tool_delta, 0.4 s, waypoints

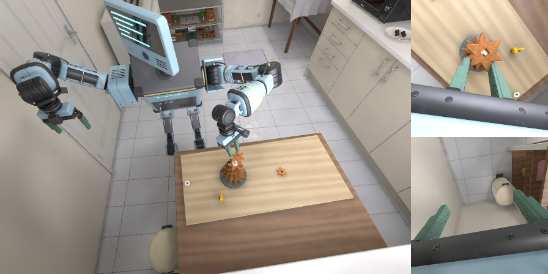R -582 617 497, 0 100 0, 99 0 16, 110. L 93 769 455, 24 94 -24, -72 1 -69, 33. Base. Camera 1769, -4 82 57, 100 5 0

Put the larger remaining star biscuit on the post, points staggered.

R500500500 L490501505501500497494 B500500500
